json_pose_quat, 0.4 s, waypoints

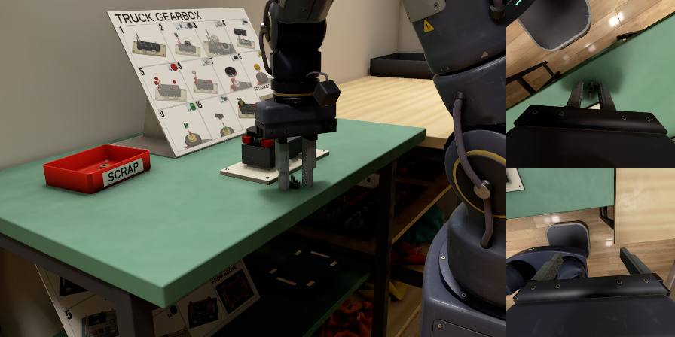R 266 -276 218, 0 0 -100, 0 -100 0, 110. L 376 109 14, 0 0 -100, 55 84 0, 28. Camera -22 703 263, 60 -74 -31, -78 -62 -3
{"right": {"position": [0.266, -0.276, 0.218], "rotation": [0.000, -1.000, 0.000, 0.001], "gripper": 0.110}, "left": {"position": [0.376, 0.109, 0.014], "rotation": [0.001, 0.285, 0.959, -0.001], "gripper": 0.028}}

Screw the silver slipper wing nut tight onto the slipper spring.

{"right": {"rotation": [0.000, -1.000, 0.000, 0.000]}, "left": {"rotation": [0.002, 0.285, 0.959, -0.001], "gripper": 0.009}}
